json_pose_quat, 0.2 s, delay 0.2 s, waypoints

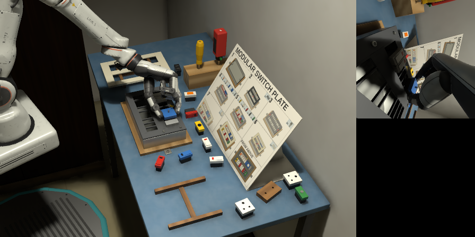R 542 -244 90, -23 -68 -70, 95 -30 -2, 23, tips 20 36 176, 21 96 177, 9 64 89, -15 61 80, -31 59 73. Base. Camera -160 -1231 1155, 45 59 -67, 79 -61 -1
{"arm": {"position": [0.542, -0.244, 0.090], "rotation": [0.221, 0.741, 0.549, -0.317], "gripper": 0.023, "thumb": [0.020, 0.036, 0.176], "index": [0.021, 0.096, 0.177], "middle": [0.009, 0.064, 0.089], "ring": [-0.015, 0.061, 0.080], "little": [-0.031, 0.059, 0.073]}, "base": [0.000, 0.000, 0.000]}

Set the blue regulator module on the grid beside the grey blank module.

{"arm": {"position": [0.542, -0.244, 0.082], "rotation": [0.222, 0.741, 0.550, -0.316], "gripper": 0.007, "thumb": [0.022, 0.060, 0.170], "index": [0.025, 0.072, 0.171], "middle": [0.009, 0.063, 0.089], "little": [-0.030, 0.059, 0.073]}}
